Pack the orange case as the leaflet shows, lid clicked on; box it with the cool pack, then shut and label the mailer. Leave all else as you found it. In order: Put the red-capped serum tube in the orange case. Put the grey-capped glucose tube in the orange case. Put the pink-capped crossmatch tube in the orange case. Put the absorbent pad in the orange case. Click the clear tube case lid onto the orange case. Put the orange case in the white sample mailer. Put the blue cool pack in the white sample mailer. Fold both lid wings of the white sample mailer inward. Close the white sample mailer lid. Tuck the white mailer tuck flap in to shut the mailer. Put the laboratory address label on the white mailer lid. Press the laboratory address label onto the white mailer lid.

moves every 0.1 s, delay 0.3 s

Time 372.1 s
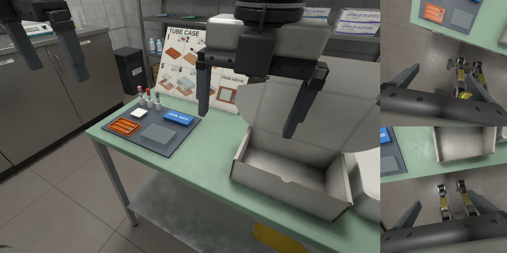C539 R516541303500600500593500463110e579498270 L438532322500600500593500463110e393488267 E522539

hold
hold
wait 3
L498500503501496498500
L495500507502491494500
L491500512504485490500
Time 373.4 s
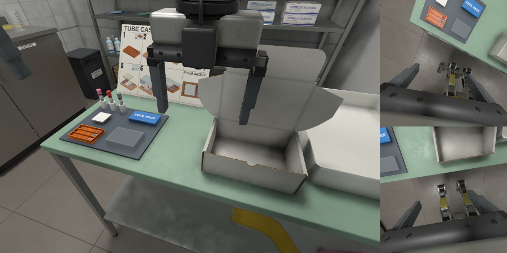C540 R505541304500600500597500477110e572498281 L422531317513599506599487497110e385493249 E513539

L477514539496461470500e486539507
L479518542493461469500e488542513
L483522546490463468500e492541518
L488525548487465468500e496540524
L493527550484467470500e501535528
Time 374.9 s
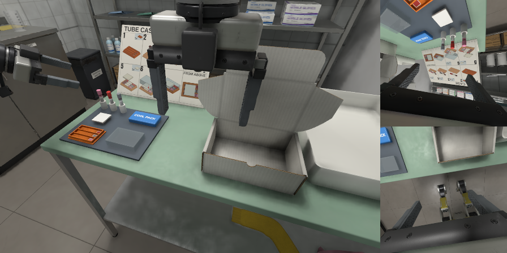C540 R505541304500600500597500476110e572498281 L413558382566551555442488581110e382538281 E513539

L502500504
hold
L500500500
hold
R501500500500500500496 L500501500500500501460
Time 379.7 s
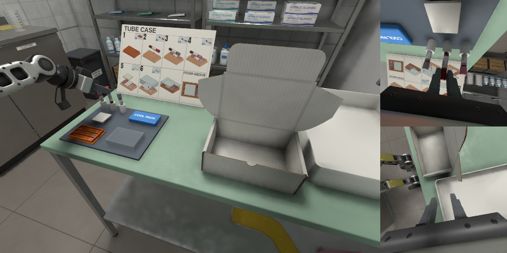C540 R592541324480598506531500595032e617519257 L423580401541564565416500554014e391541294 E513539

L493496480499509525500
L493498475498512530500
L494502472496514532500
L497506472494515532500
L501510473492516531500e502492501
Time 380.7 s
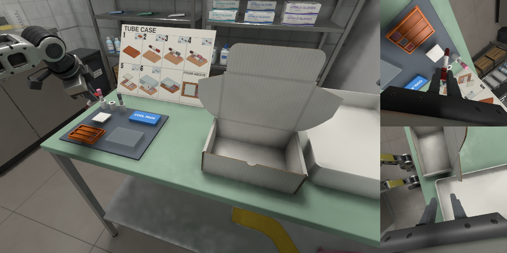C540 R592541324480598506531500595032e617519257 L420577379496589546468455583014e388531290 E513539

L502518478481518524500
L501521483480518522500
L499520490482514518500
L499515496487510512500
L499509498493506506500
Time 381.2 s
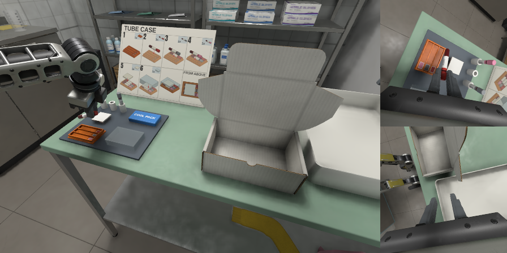C540 R592541324480598506531500595032e617519257 L422586366465591525516480597014e394530297 E513539

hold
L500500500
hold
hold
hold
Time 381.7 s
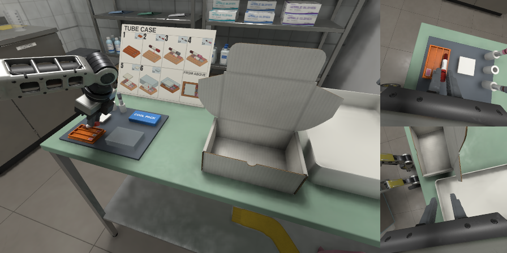C540 R592541324480598506531500595032e617519257 L421591364454587516531499595014e400532302 E513539

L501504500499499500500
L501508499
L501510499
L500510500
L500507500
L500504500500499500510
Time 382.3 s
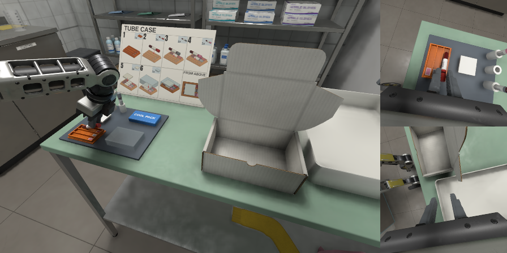C540 R592541324480598506531500595032e617519257 L422593364454588514530500595014e401532303 E513539

L500502500500500500508
hold
L500500500500500500500
hold
hold
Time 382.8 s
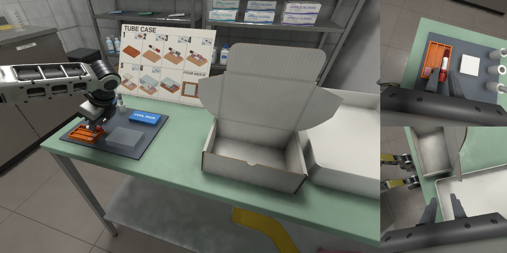C540 R592541324480598506531500595032e617519257 L422596364454588514530500595022e401534303 E513539

L502482500
L504466502501499499503e499484498
L505466509506494491500
L504477516511489483504
L502484521514485478500
L502486523514484477500
L503487524512483476500
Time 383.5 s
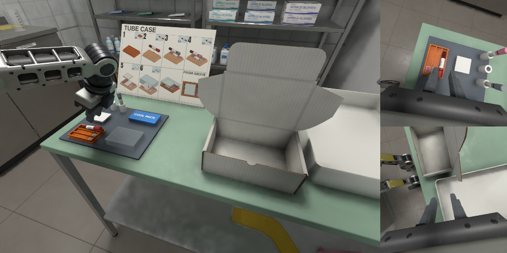C540 R592540324480598506531500595032e617519257 L423585366458589516526495596025e400529302 E513539

L504487524510483475500
L503487523508484474500
L503486523507484473504
L504487523505484473500
L505490523503484473505
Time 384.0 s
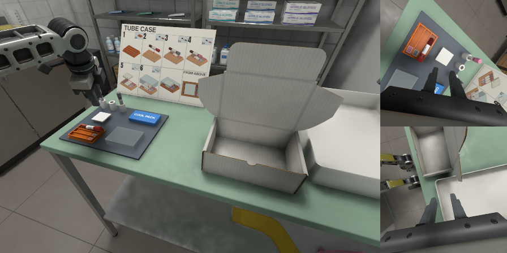C540 R592540324480598506531500595032e617519257 L425577378491595529489470595027e396530298 E513539

L507499522501485472500
L509508519500486472500e502509503
L509514513499487475500
L508514507498489479500
L504510503499494487500
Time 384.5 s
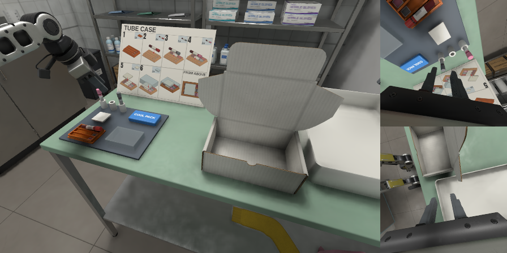C540 R592540324480598506531500595032e617519257 L427572390528588539448480583032e396533299 E513539

hold
hold
L500499500500500500500
hold
L501501500
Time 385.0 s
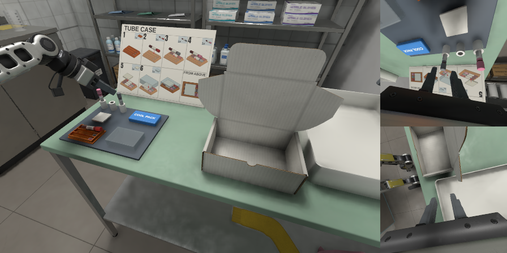C540 R592541324480598506531500595032e617519257 L431578394548577543433500574032e396538299 E513539

L504507502
L506514505
L508517507
L508516507
L505510504
hold
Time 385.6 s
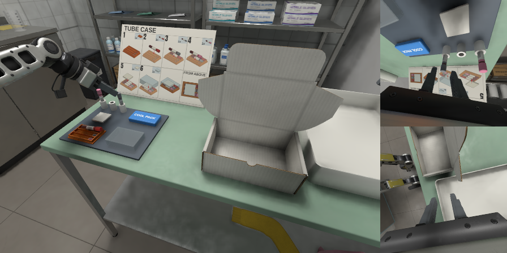C540 R592541324480598506531500595032e617519257 L432581395548577543433500574032e397539300 E513539

hold
L499500500500500501478
hold
hold
hold
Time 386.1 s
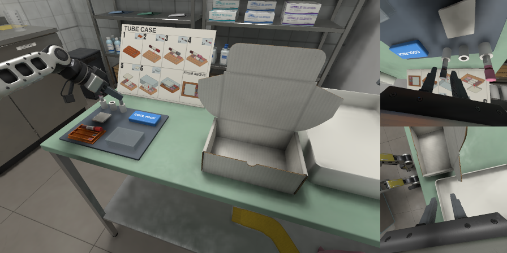C540 R592541324480598506531500595032e617519257 L434585397548577543433500574032e400541302 E513539

hold
L500500500500500500496
L500500500500500500505
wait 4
L500488500
L500477500
L500472500
L500475498500501501500
L496482492501504509500
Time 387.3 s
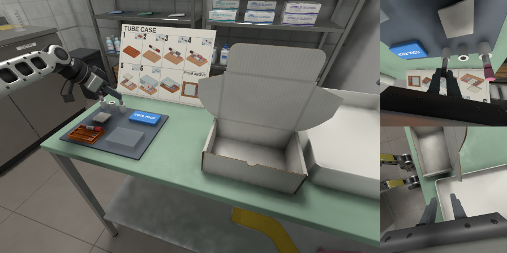C540 R592541324480598506531500595032e617519257 L434583397547577543433500574014e400540301 E513539

L492490484503507518500
L490496477503509524500
L489498474503511527500
L489503473501512528500e490490490
L490507473499513528500e493490492
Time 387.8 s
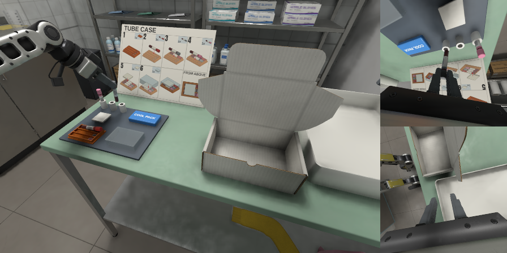C540 R592541324480598506531500595032e617519257 L432572393539582542438490577014e397535300 E513539

L491511474497513528500
L492512474495513528500
L493513474494513527500
L493512474492513526500
L492512474490513526500
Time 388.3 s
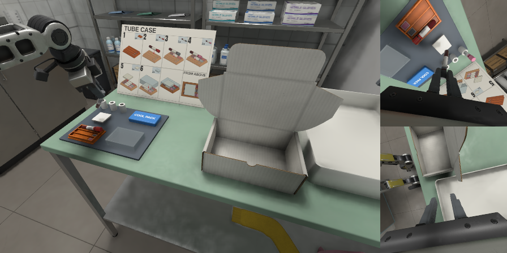C540 R592541324480598506531500595032e617519257 L427575379503592539469464588014e392530294 E513539

L493513475489512526500
L493516478488512525500
L494519481486512524500
L495520488486510522500e516501515
L497518494487508518500e518501516
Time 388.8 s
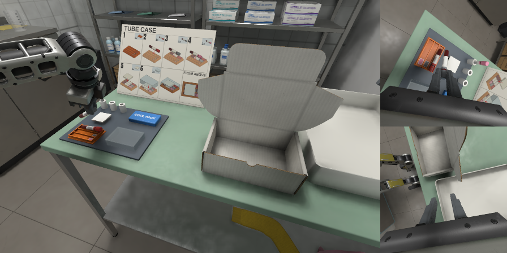C540 R592541324480598506531500595032e617519257 L423581365466589529509472596014e393530296 E513539

L498511498492504511500e512501510
hold
L500500500
hold
L500501500
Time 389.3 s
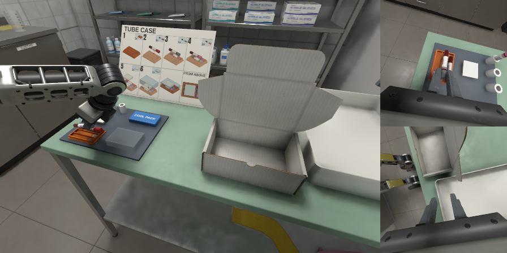C540 R592541324480598506531500595032e617519257 L420591360440578519530500595014e401532303 E513539

L500505500
L500510499500500499500
L500512500
L500511500
L500507500
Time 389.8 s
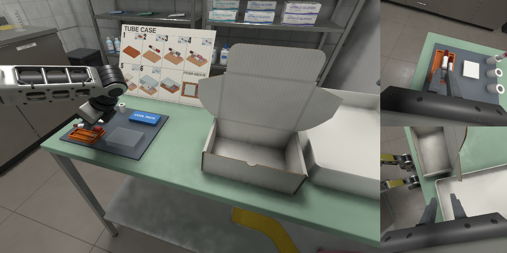C540 R592541324480598506531500595032e617519257 L420591360440578518530500596014e401532303 E513539

L500506499500500500510
L500506500499500500508
hold
hold
hold
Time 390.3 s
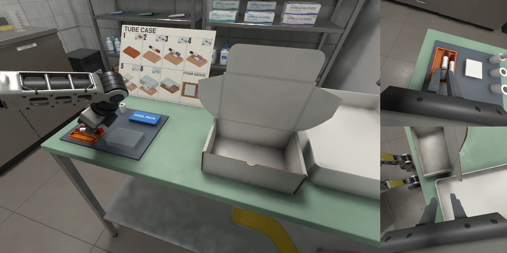C540 R592541324480598507531500595032e617519257 L420595360440577519529499596024e401533303 E513539

hold
L502488499
L503472501500500498503
L499469510509495490500
L493480518518491483500
L489488524521488478500e479496480
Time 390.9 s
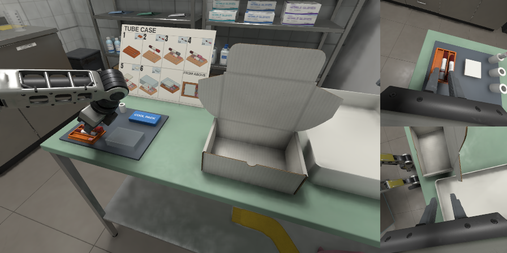C540 R592541324480598506531500595032e617519257 L421591360440578519530499596022e401533303 E513539

L489490526521487476500
L490489526520486474500
L489490525518485473504
L489490525516486472500
L489490525514486471500
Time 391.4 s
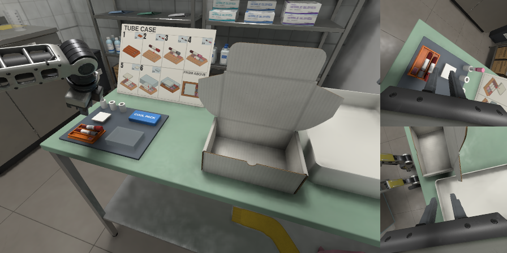C540 R592540324480598506531500595032e617519257 L417581371464586536504462593025e393530295 E513539

L489489525512486470500
L490489525510486470500
L490489525508487469500
L491491524506488468503
L494499524504488468500
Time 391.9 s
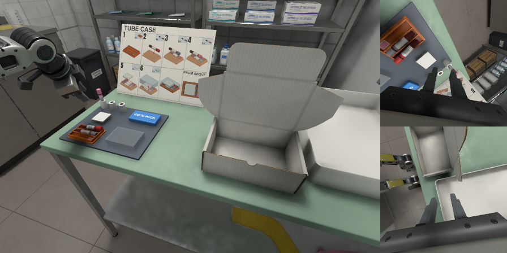C540 R592540324480598506531500595032e617519257 L411576384498584554455451575029e386532288 E513539

L498507523503489468500
L503514518501491470500
L506515512500493474500e506509506
L505510506500496485500e504505505
hold
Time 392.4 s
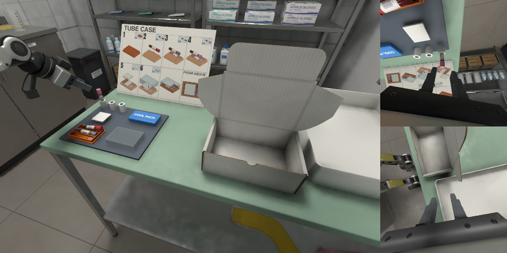C540 R592540324480598506531500595032e617519257 L408575397532571563420484558032e388536289 E513539

hold
L500500499500500500500
L500501500
L503506504
L506512508
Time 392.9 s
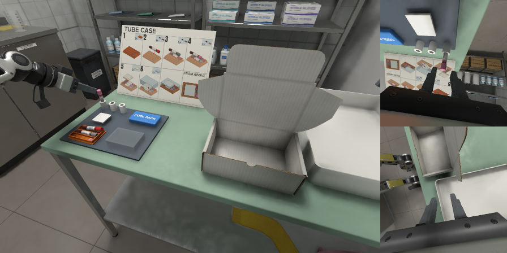C540 R592541324480598506531500595032e617519257 L410579399541564565416500554032e390540292 E513539

L508515510
L507514510
L504508506
L501503502
hold
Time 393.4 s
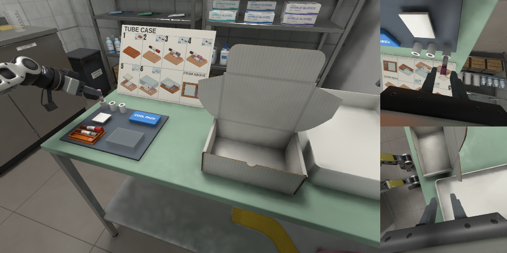C540 R592541324480598506531500595032e617519257 L412584402541564565416500554032e392542294 E513539

L500500500500500500478
hold
hold
hold
hold
L500500500500500500496
